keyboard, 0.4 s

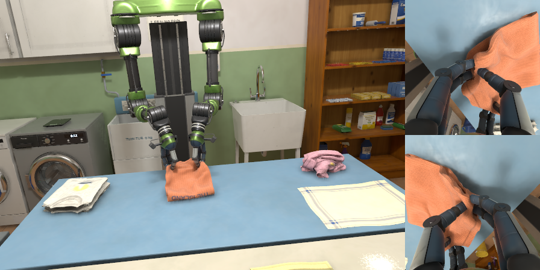R -175 520 1188, 0 100 1, -60 0 80, 3, tips 0 -16 144, 12 2 146, -12 5 146. L -45 519 1205, 0 100 1, -35 1 -94, 3, tips 0 16 144, 12 -3 147, -12 -5 146. Base. Camera 1458, -2 31 95, 100 6 0

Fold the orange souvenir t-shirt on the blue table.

R> d2 r27 s15 x3 L> d2 r27 s14 x3
